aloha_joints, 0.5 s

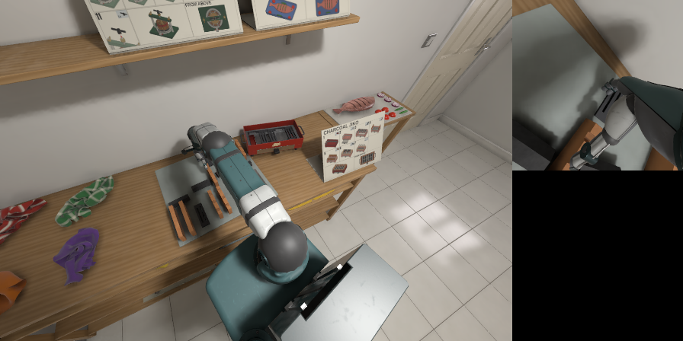R joints 6 78 49 43 0, 717 -50 54, -44 4 -90, 89 -9 -44, 96, tips 15 -27 114, 21 121 115, 5 122 116. Torso joints 793. Base. Head -38 53. Camera -1 128 896, 47 -37 -80, -62 -79 0
[0.100, 1.355, 0.851, 0.744, 0.001, 1.00, 0.015, -0.027, 0.114, 0.021, 0.121, 0.115, 0.005, 0.122, 0.116, 0.793, 0.000, 0.000, 0.000, -0.664, 0.925]

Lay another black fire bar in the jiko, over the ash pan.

[0.106, 1.391, 0.717, 0.737, -0.024, 1.00, 0.015, -0.028, 0.113, 0.021, 0.120, 0.115, 0.004, 0.122, 0.116, 0.792, 0.000, 0.000, 0.000, -0.664, 0.924]
